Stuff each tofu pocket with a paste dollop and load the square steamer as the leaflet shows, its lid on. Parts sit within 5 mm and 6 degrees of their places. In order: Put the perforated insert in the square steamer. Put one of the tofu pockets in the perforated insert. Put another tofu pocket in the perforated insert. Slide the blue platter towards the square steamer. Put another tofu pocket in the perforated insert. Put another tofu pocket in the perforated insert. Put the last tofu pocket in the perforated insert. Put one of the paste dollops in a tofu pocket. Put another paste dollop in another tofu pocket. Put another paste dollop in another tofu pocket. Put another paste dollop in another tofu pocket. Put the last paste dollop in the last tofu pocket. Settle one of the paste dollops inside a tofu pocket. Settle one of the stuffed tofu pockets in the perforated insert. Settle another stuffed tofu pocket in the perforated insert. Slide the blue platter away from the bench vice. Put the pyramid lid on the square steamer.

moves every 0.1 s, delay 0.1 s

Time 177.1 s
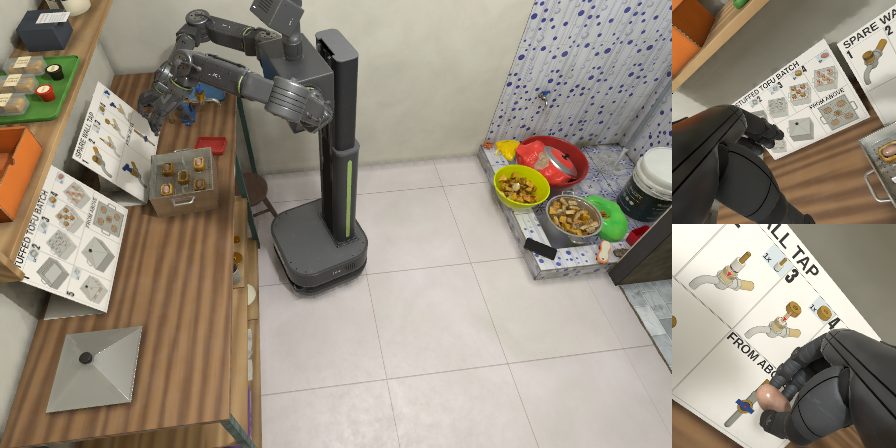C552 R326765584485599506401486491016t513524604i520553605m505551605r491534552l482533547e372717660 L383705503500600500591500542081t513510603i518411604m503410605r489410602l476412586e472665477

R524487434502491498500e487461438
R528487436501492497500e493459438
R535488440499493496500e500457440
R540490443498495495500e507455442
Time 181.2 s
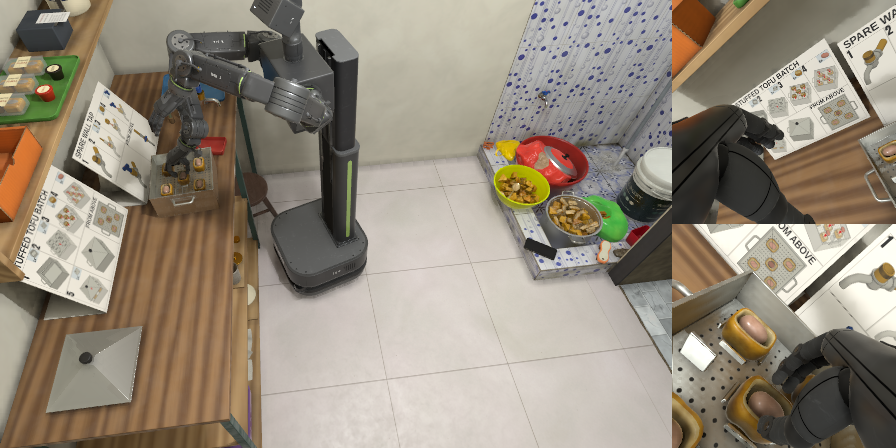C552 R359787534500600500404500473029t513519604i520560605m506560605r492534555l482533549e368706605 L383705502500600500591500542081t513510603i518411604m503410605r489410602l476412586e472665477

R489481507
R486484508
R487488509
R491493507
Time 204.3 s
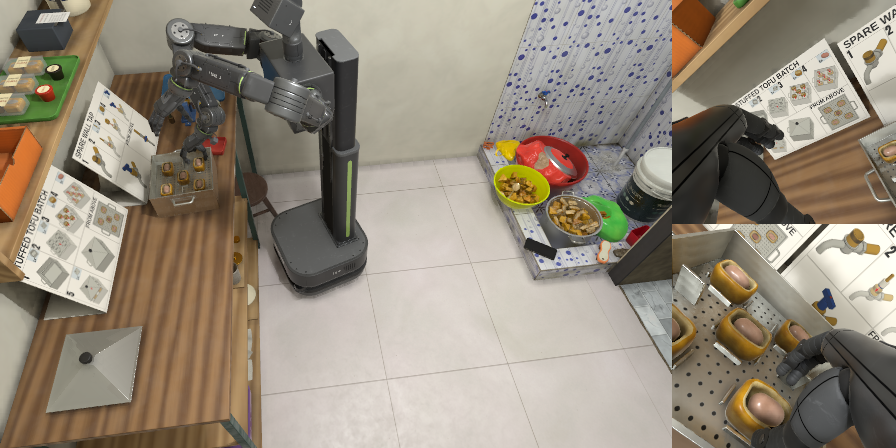C552 R370788550499600500402499479050t512508604i520571605m506570605r491534555l482533550e368700611 L383705502500600500591500542081t513510603i518411604m503410605r489410602l476412586e472665477

hold
hold
R501501501
Rt500503500i500496500m500497500
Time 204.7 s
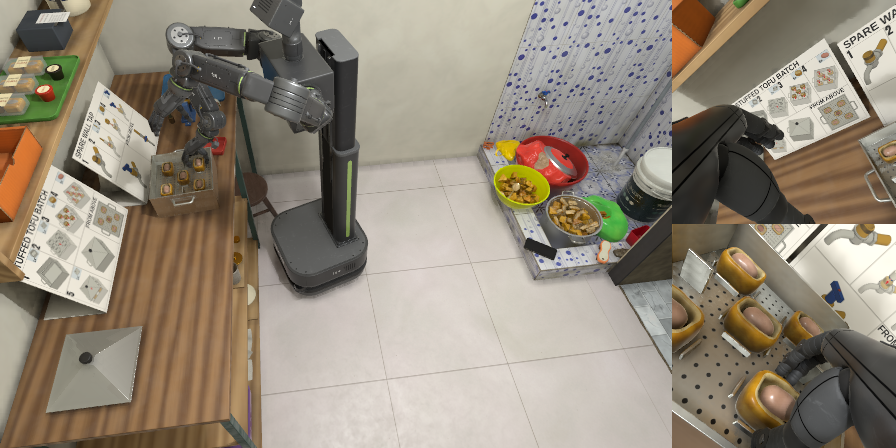C552 R370792550500600500402500479050t512508604i520571605m506570605r491534555l482533550e368702610 L383705502500600500591500542081t513510603i518411604m503410605r489410602l476412586e472665477

Rt500505500i500494500m500495500
Rt500505500m500495500
Rt500505500i500495500m500495500
Rt500504500i500495500m500495500
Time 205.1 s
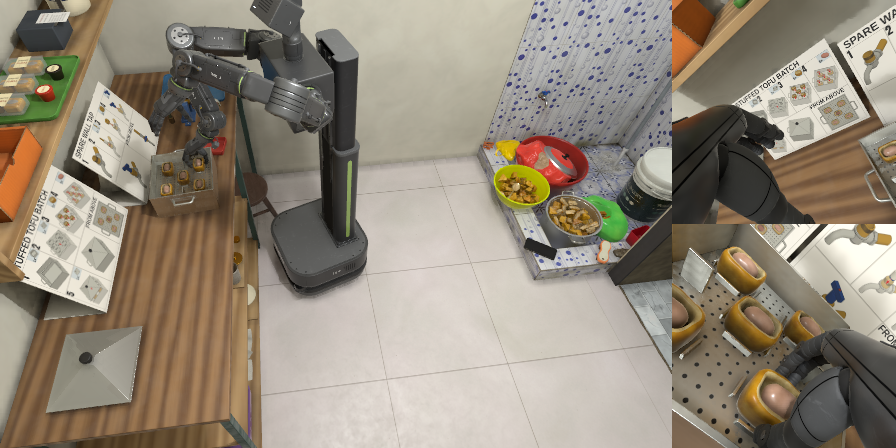C552 R370792550500600500402500479041t512512605i520566605m506566605r491534555l482533550e368702610 L383705502500600500591500542081t513510603i518411604m503410605r489410602l476412586e472665477

R501499501t500499500i500501500m500498500
Rt501504499i500499500
Rt501506499r500500498l500500498
Rt500507499i500497500m500498499
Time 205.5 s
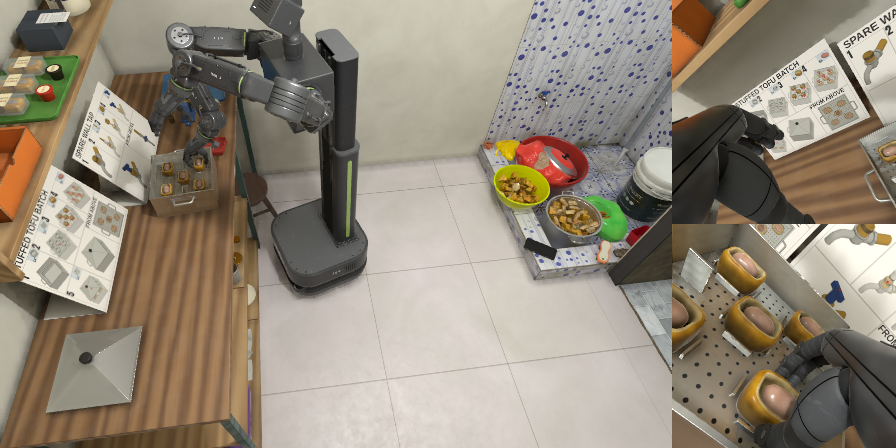C552 R370792550500600500402500479039t513513604i520565605m506564605r491534555l482533550e368702610 L383705502500600500591500542081t513510603i518411604m503410605r489410602l476412586e472665477

Rt500505500m500497499r500500497
Rl500500498
Rr500500498
Rt500505500i499497500m500497500r500501498
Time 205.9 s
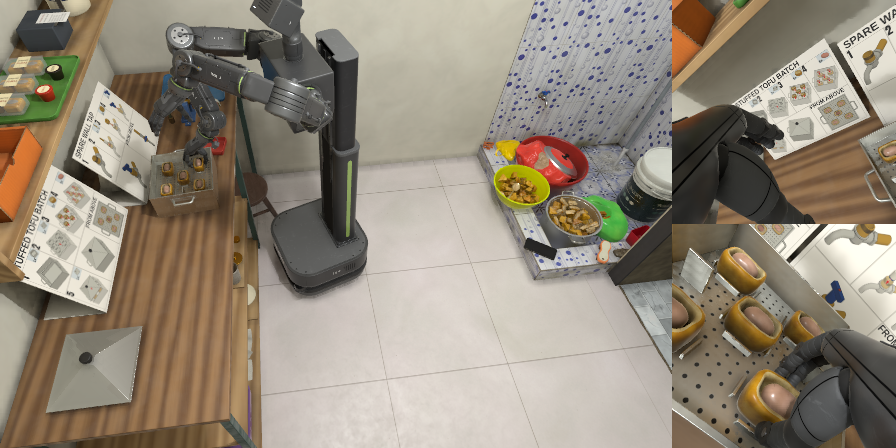C552 R370792550500600500402500479037t513514604i520564605m506564605r491534552l482533547e368702610 L383705502500600500591500542081t513510603i518411604m503410605r489410602l476412586e472665477

Rl500501499
hold
hold
R501498501
R501498501500501500500
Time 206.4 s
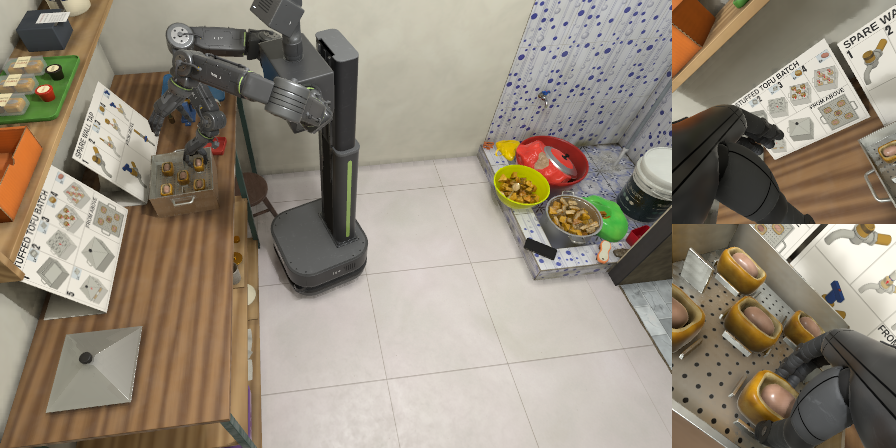C552 R370792550500600500402500479036t513515605i519563605m506563605r492535550l482534546e368702610 L383705502500600500591500542081t513510603i518411604m503410605r489410602l476412586e472665477

R501498500500503500500t500506499i500496500m500496499
R501499500500504500500
R501501500
Rt500503500i500499500m500499500
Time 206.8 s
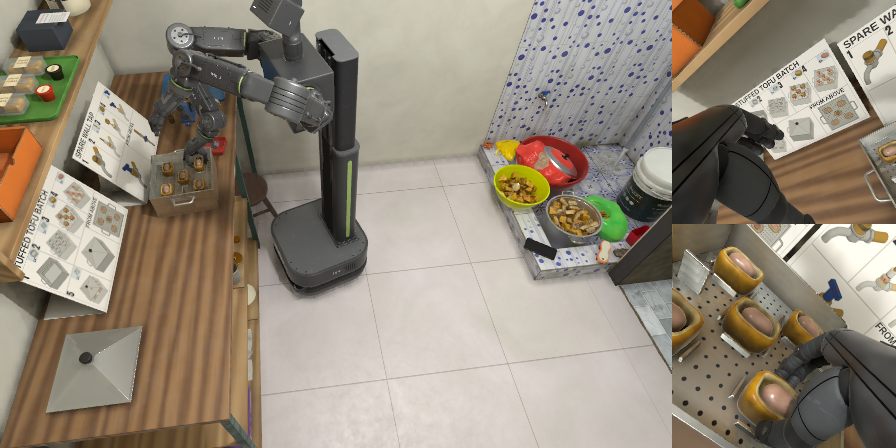C552 R370792550500600500402500482035t512515605i520562606m506562605r492535550l482534546e368702609 L383705502500600500591500542081t513510603i518411604m503410605r489410602l476412586e472665477

Rt500500501i500501500m500501500
Rt500499500i500502500m500502500
Rt500498500i500502500m500502500
Rt500498500i500503500m500503500
Rt500497500i500503500m500503500
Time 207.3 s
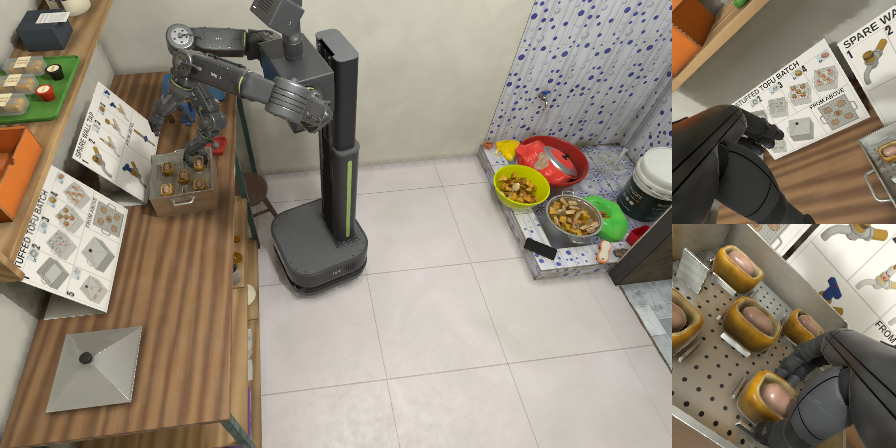C552 R370792550500600500402500483038t512514605i520564606m506564605r492535550l482534546e368703609 L383705502500600500591500542081t513510603i518411604m503410605r489410602l476412586e472665477

Rt500495500i500505500m500505500r500500502l500500501
Rt500497500
Rr500500503l500500501
Rl500500501
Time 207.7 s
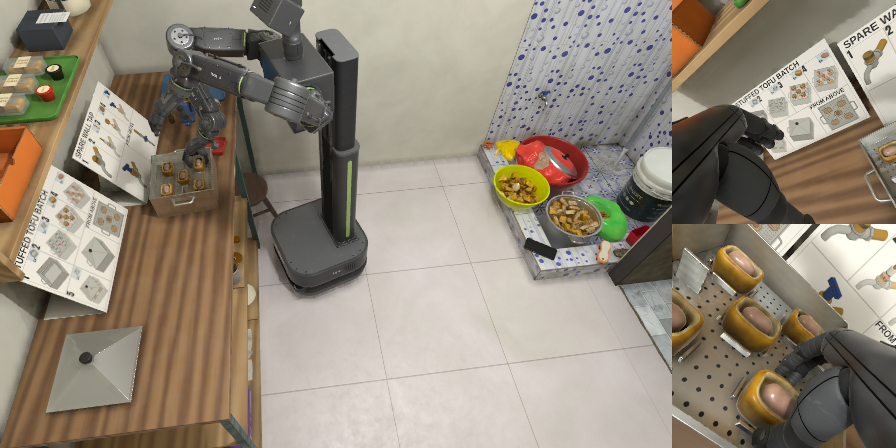C552 R370792550500600500402500482047t512509605i520569606m506569605r492535552l481534547e368703609 L383705502500600500591500542081t513510603i518411604m503410605r489410602l476412586e472665477

R500495501l500500501
R500487501r500500501l500500501
R498479503r500500501l501500501
R495473505e503480513
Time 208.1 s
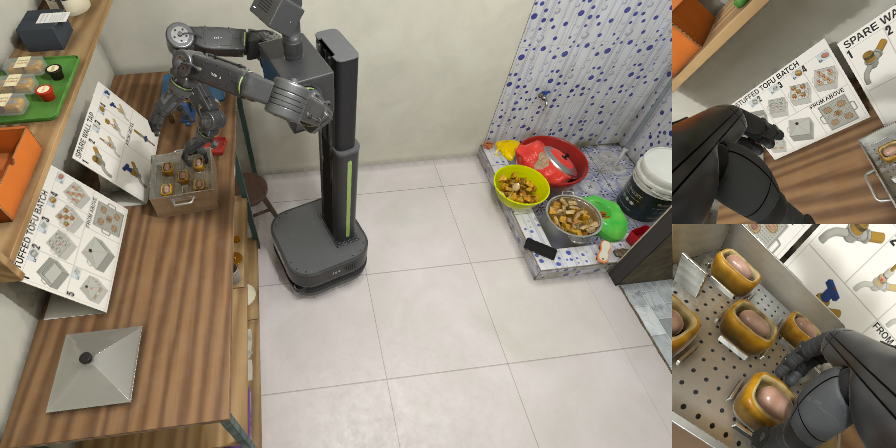C552 R370790550500600500402500482048t512509605i520570606m506569605r492535554l481534548e368702609 L383705502500600500591500542081t513510603i518411604m503410605r489410602l476412586e472665477

R490473509l500500501
R486478511r500499501l500500501
R487485510
R491492507
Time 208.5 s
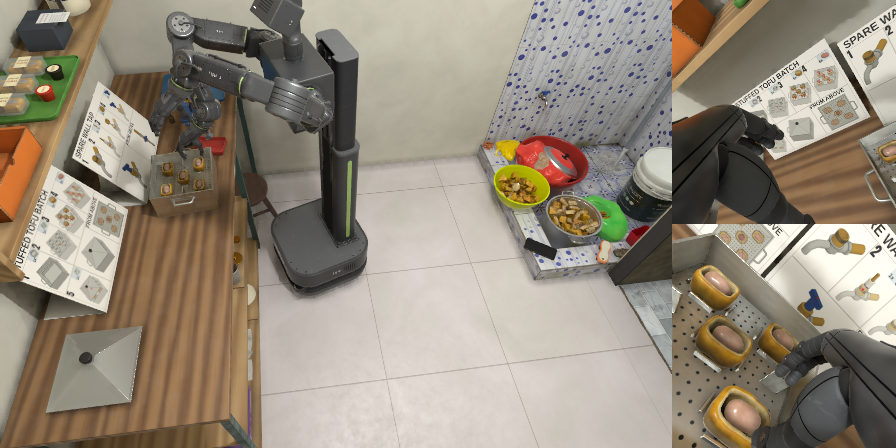C552 R367782553500600500402500482048t512509605i520570606m506569605r492534555l482534549e369696615 L383705502500600500591500542081t513510603i518411604m503410605r489410602l476412586e472665477

Rl500499501
hold
hold
Rl501500500
R501499502
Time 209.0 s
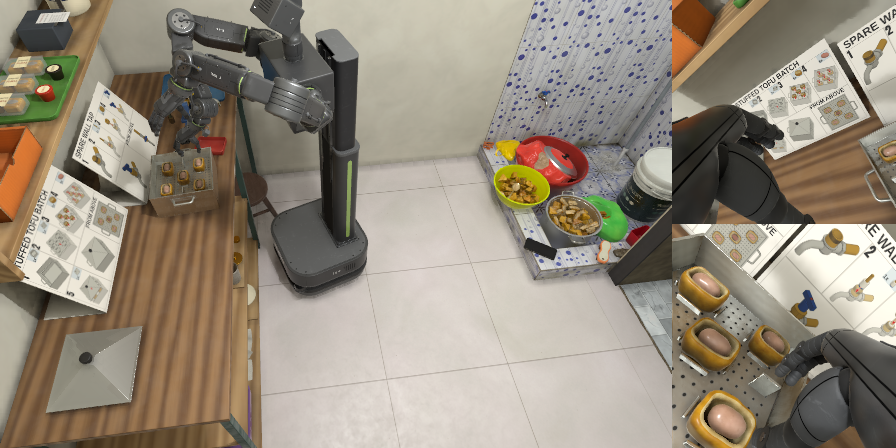C552 R365781554500600500402500483048t512509605i520570606m506569605r492534555l482533550e369694618 L383705502500600500591500542081t513510603i518411604m503410605r489410602l476412586e472665477

R499494508
R495489517501501500500i500498500m499497500
R490485530502502499500t500506500i500492500m499495500e503487531
R485482542502503499500t500510500i500490500m500495500e505486544
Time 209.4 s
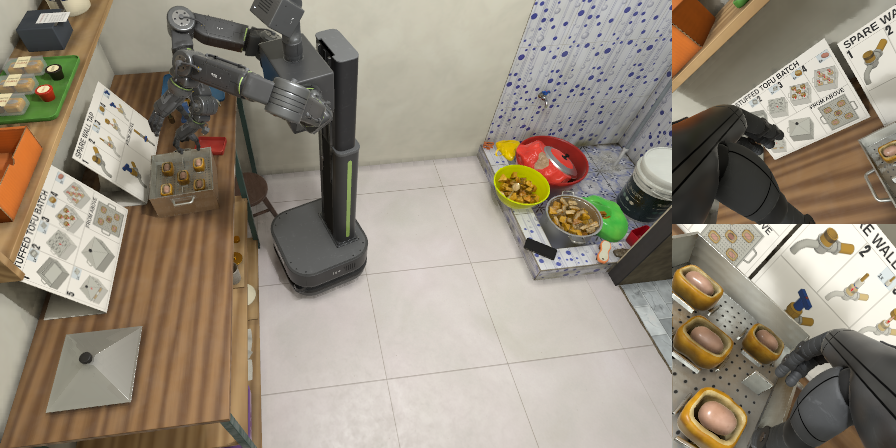C552 R364779557500600500401500483047t512509605i520568606m505568605r492534555l482533550e369693620 L383705502500600500591500542081t513510603i518411604m503410605r489410602l476412586e472665477

R482481553503503498500i500495500m500495500e508486556
R480481559503503498500t500504500i500497500m500495500e512490564
R478482563504503498500t501504499i500497499m500498499e516494567
R478483563504503499500t500501500i500499500m500497500e519504571
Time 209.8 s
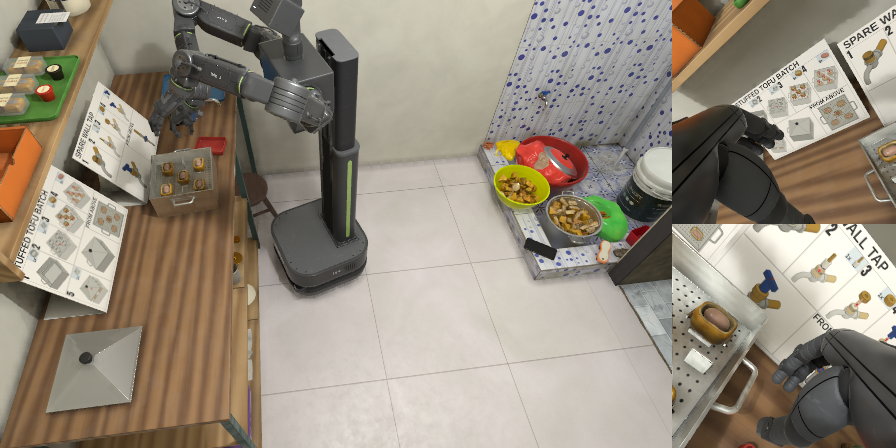C552 R358773574502600503401503486031t512518605i520561606m505561605r492534555l482533550e371689637 L383705503500600500591500542081t513510603i518411604m503410605r489410602l476412586e472665477

R479483564504504499500e522515573
R480484565503504498500t500499500e527526575
R481484566503504498500e532534574
R484486567502504499500e538542571
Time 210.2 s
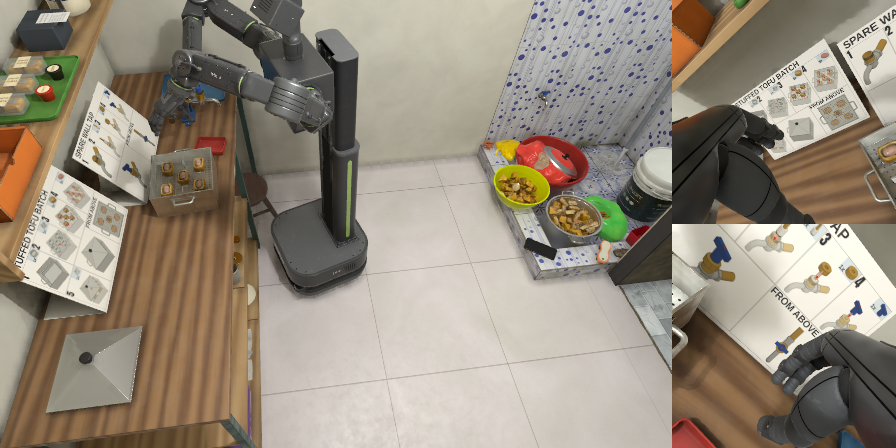C552 R351767595504600506401505490028t513519605i520560606m505559605r492534555l482533550e378692662 L383705503500600500591500542081t513510603i518411604m503410605r489410602l476412586e472665477

R488487568501504499500e543552564
R491489569500505499500e548560559
R495490570499505499500
R499492571497506500500
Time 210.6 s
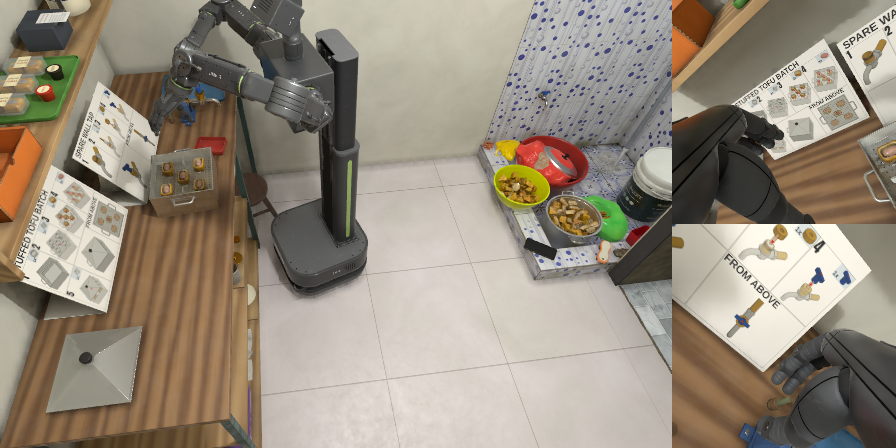C552 R347763617506600505400507494029t513519605i520560606m505559605r492534555l482533550e392708685 L383705503500600500591500542081t513510603i518411604m503410605r489410602l476412586e472665477

R505494572496506501500e565545535
R510496571495506501500e569532529
R514500572495505501500e572517523
R517502571494505502500e575506518
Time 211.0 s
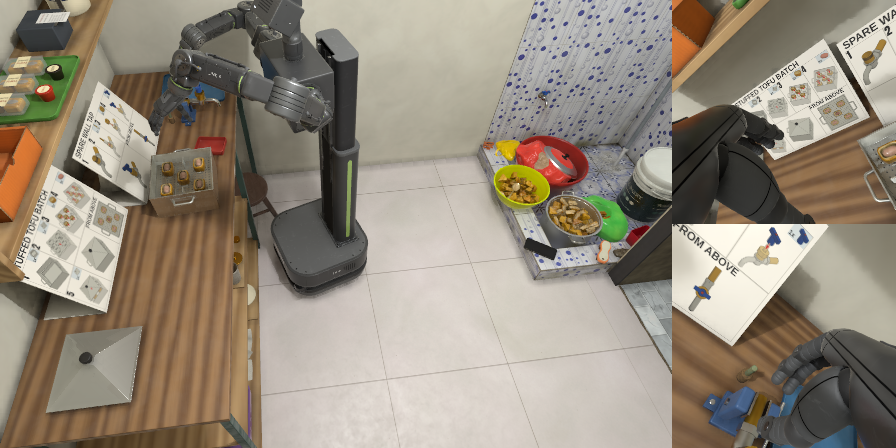C552 R348762639506600499400506500029t513519605i520560606m505559605r492534555l482533550e413726698 L383705503500600500591500542081t513510603i518411604m503410605r489410602l476412586e472665477

R518505570495503502500e572501512
R520509569496502502500
R520514566498499502500
R521519564500497502500
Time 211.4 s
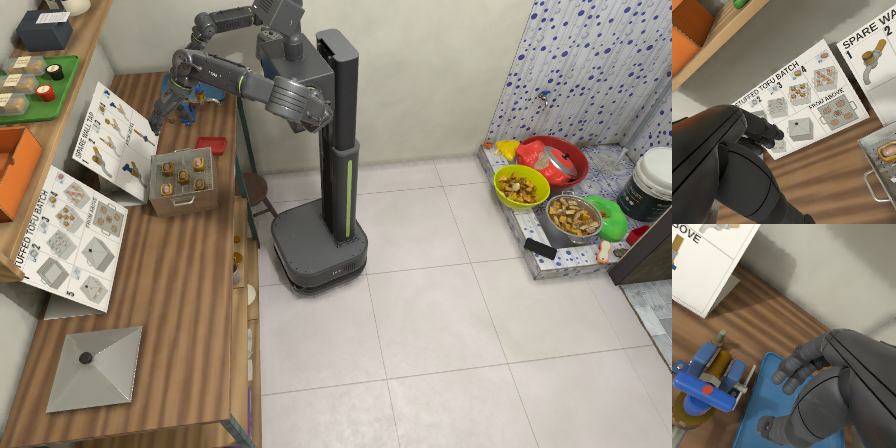C552 R354764662504600492400504503029t513519605i520560606m505559605r492534555l482533550e438728703 L383705503500600500591500542081t513510603i518411604m503410605r489410602l476412586e472666477

R522524561502495502500e546509494
R522528559503493502500e540509493
R522534556504492502500e532511492
R521539552505491502500e526511492
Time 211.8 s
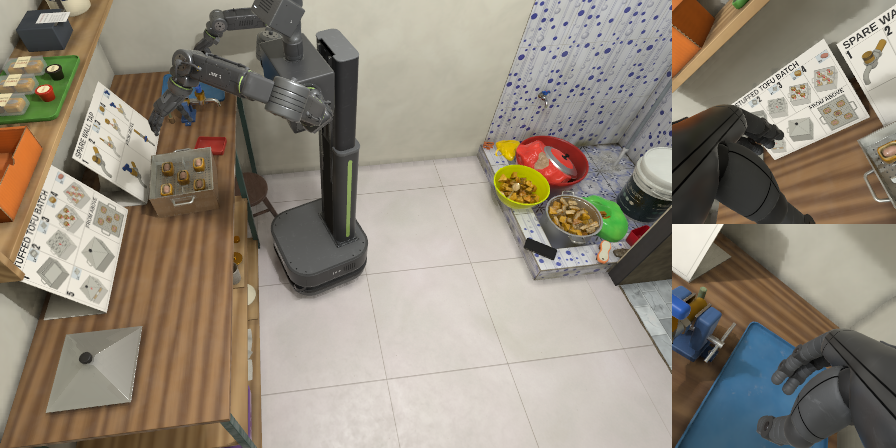C552 R360772683502600493400502496029t513519605i520560606m505559605r492534555l482533550e455730701 L383705503500600500591500542081t513510603i518411604m503410605r489410602l476412586e471666477

R520545547505491502500e519512493
R517550541504492502500e512514494
R514552532503494501500e506516495
R510551522503495501500e499511498
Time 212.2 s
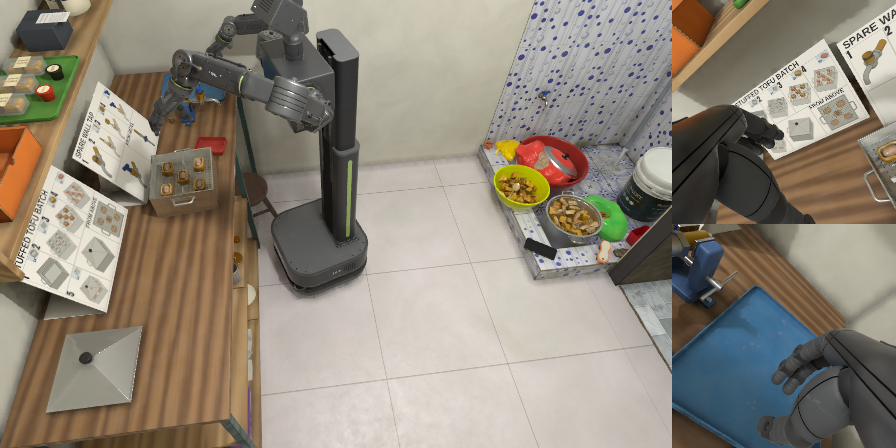C552 R366787698500600498401500486029t513519605i520560606m505559605r492534555l482533550e462734699 L383705503500600500591500542081t513510603i518411604m503410605r489410602l476412586e471665477

R507544513e494503501
R504534506
R502519502
R501508500
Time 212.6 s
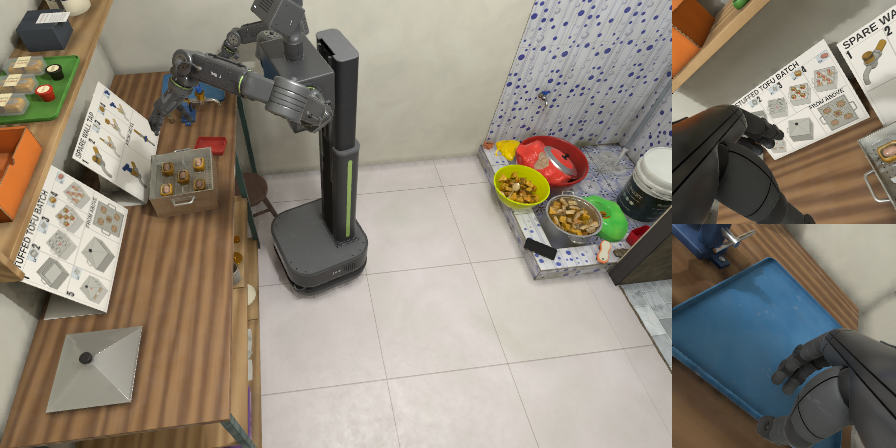C552 R368802703500600500401500483029t513519605i520560606m505559605r492534555l482533550e461737698 L383705503500600500591500542081t513510603i518411604m503410605r489410602l476412586e472665477

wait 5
R501499499
hold
hold
hold
R501506498
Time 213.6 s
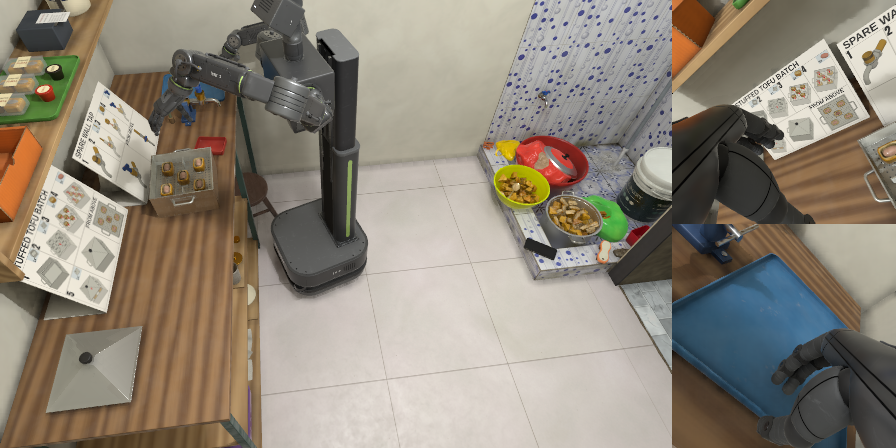C552 R368803703500600500401500483029t513519605i520560606m505559605r492534555l482533550e460737698 L383705503500600500591500542081t513510603i518411604m503410605r489410602l476412586e471665477

R501514498
R501519498
R501518499
R501512499
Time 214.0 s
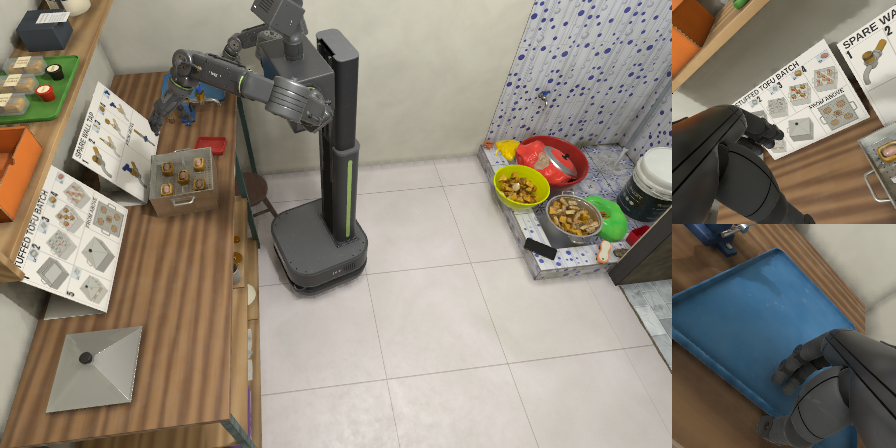C552 R368808703500600500401500483029t513519605i520560606m505559605r492534555l482533550e460738698 L383705503500600500591500542081t513510603i518411604m503410605r489410602l476412586e471665477

hold
hold
Rt500504500i500496500m500497500
Rt500506500i500493500m500495500
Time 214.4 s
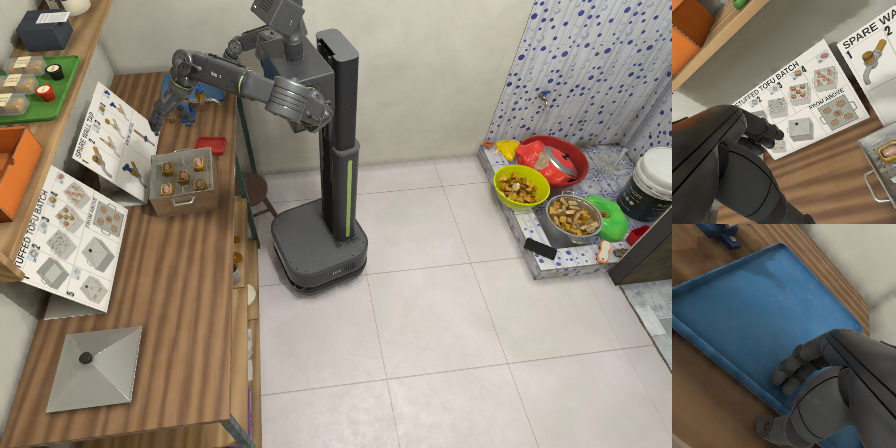C552 R368810703500600500401500483028t513519605i520560606m505559605r492534555l482533550e459739698 L383705503500600500591500542081t513510603i518411604m503410605r489410602l476412586e471665477

Ri500493500m500495500
Rt500505500i500493500m500495500
Rt500505500i500493500m500495500
Rt500505500i500493500m500495500
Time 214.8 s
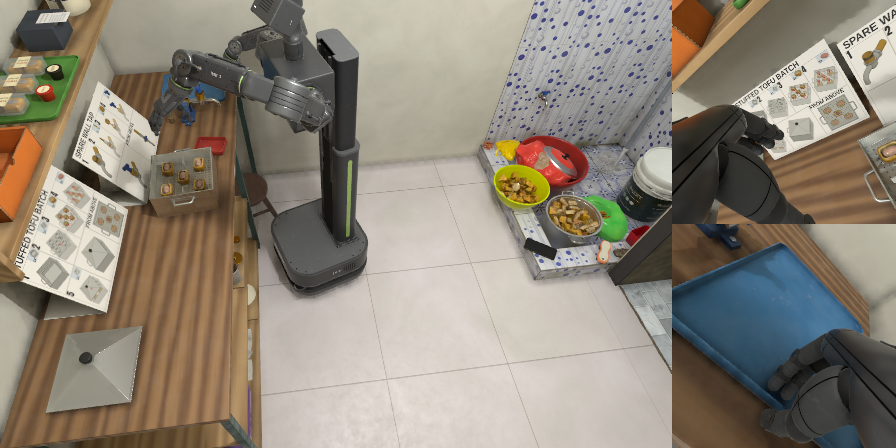C552 R368810703500600500401500483015t513525605i520551606m505553606r492534555l482533550e459739698 L383705503500600500591500542081t513510603i518411604m503410605r489410602l476412586e471665477

Rt500505500i500493500m500494500
Rt500505500i500493499m500494500
Rt500505500i500495499m500494500
Rt500506500m500495500
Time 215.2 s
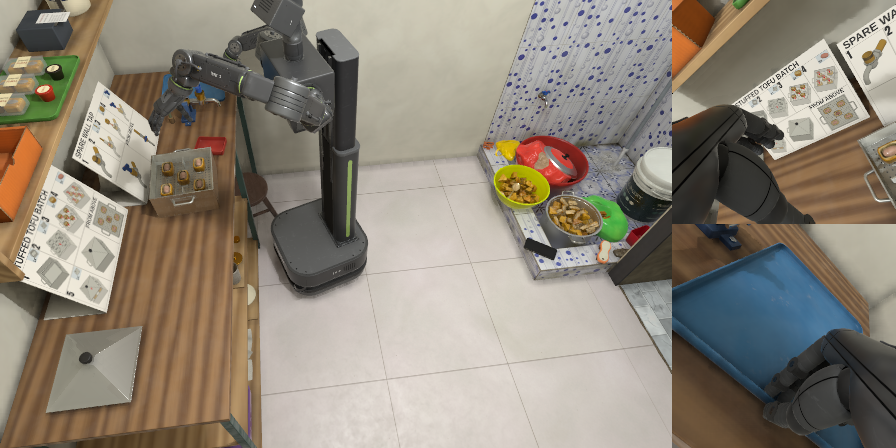C552 R368810703500600500401500483002t513531605i521544606m505546606r492534555l482533550e459739698 L383705503500600500591500542081t513510603i518411604m503410605r489410602l476412586e471665477

Rt500507497i498495498m500498498
Rt501513494i497491496m500496496r500500498l500500498
Rt502519491i497489495m499493494
R497499499t502518492m499493496r500500497
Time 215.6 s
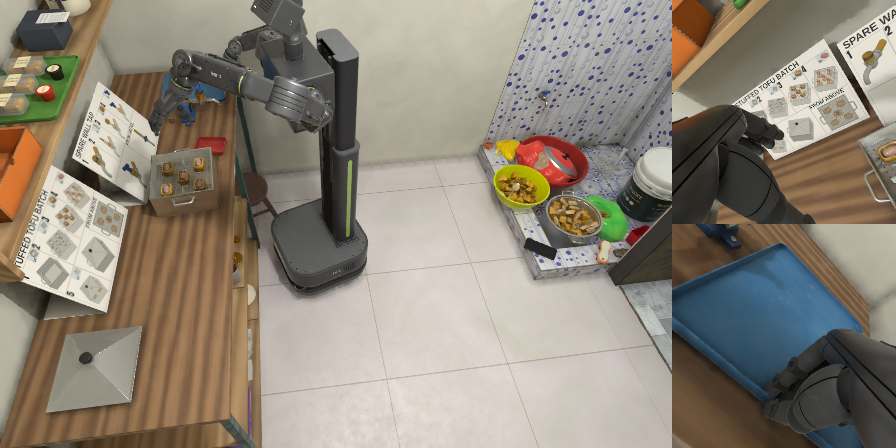C552 R368810703500600500401500483000t513532604i520543606m505544604r492534554l482533549e459739698 L383705503500600500591500542081t513510603i518411604m503410605r489410602l476412586e471665477

R493499498l501500498
R486498497i496490496r500500498
R481498497500501500500r500500498l501500498
R475498496
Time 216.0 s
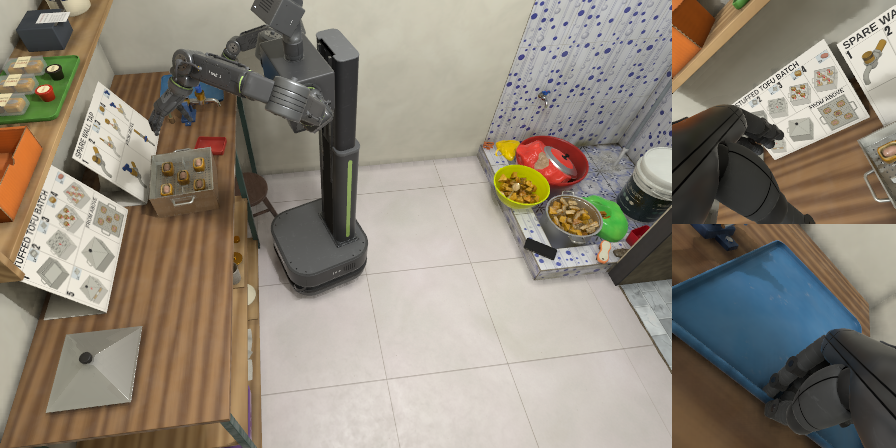C552 R365810702500600500401500483000t513532604i522542606m505543604r492533552l483533547e457739699 L383705503500600500591500542081t513510603i518411604m503410605r489410602l476412586e471665477

R470498495500502500500r500500498l500500498e472503503
R466499494
R464499494500502500500r500500498l500500498
R465498494
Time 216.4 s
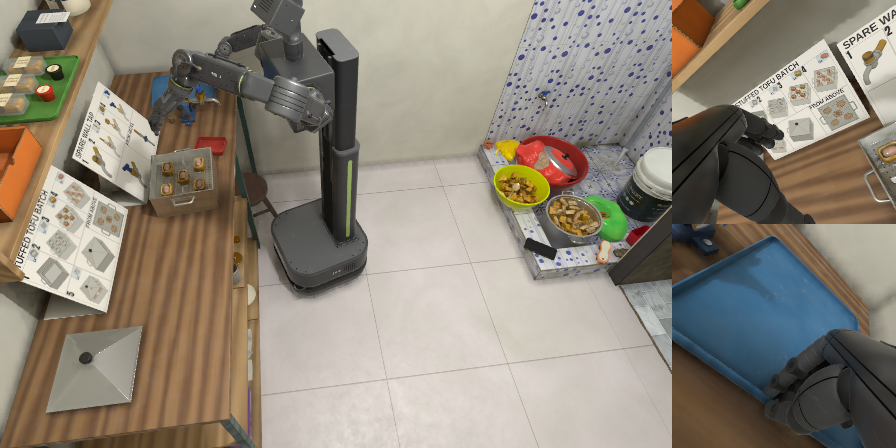C552 R355810701500600499401500485000t513532604i521542605m505544604r492533550l482533545e448740700 L383705503500600500591500542081t513510603i518411604m503410605r489410602l476412586e471665477

R468498495501502501500t503518493m500495498r500501498l500501499
R473498495
R479498496
R487498497
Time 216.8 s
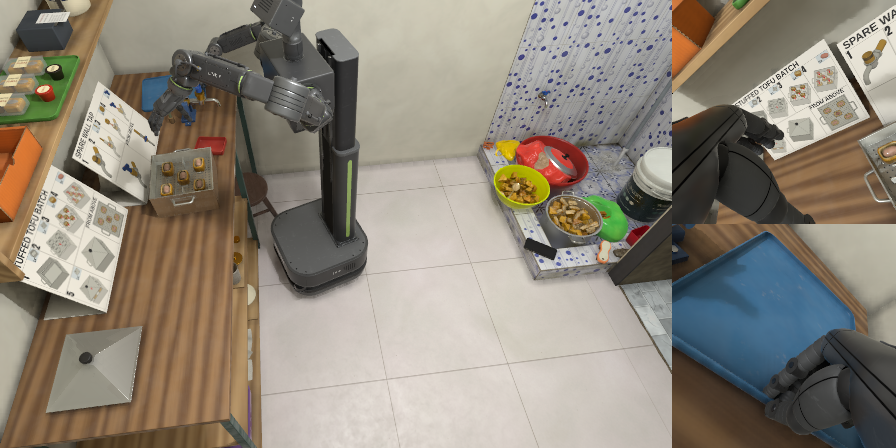C552 R344810699500600500401500487000t513532604i521542605m505544605r492534548l482534543e437739700 L382705503500600500591500542081t513510603i518411604m503410605r489410602l476412586e471665477

R494498499500501500500
hold
hold
hold
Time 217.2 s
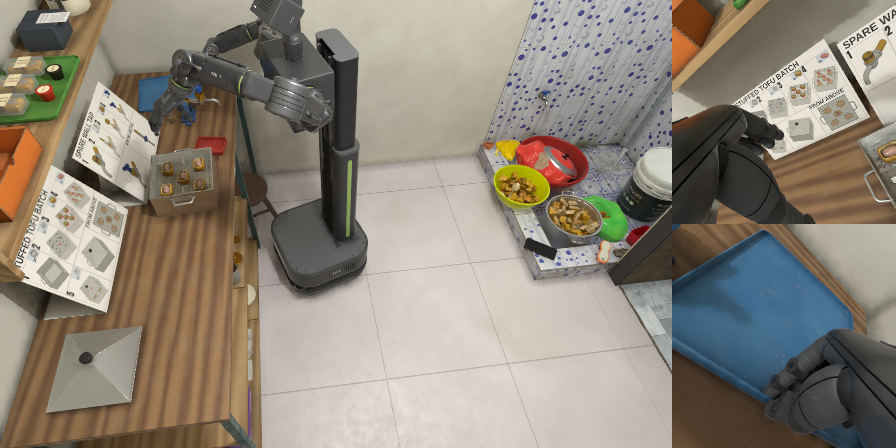C552 R342810699500600500401500488000t513532604i521542605m505544605r492534548l482534543e433738700 L383705503500600500591500542081t513510603i518411604m503410605r489410602l476412586e472665477

R501499494
R501499489
R500499482500501500500e499500500
R499499478500503500500e498500500
R497498472500504500500t504518492i495490495r500501499l500501499e496501499
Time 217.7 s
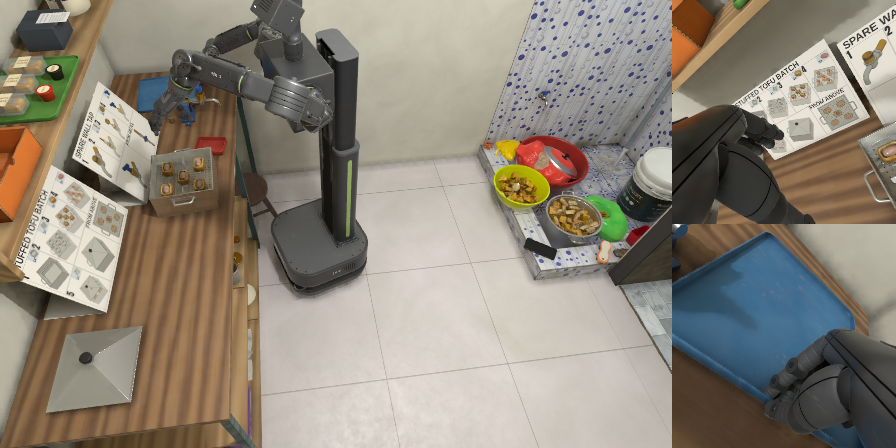C552 R341810696500600500401500488000t513532604i521542605m505544605r492534548l482534543e433738700 L383705503500600500591500542081t513510603i518411604m503410605r489410602l476412586e472665477

R495498467500504500500e492503498
R491498464500505501500e487504497
R486498462500506501500t508519492i500491496r499501500e479499497
R478497467500507501500e467486497
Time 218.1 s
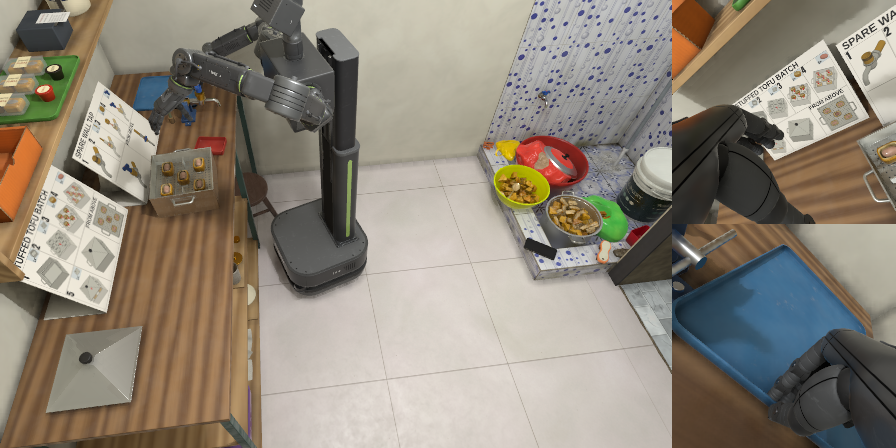C552 R340810688501600500400501493000t509532604i516542605m505543604r492535547l482535543e431738700 L383705504500600500591500542081t513510603i518411604m503410605r489410602l476412586e471665477

R472497475499507501500e452470495
R468498490e447463492
R467498503499502500500e450465489
R469498513t510519492i497492497e457475487
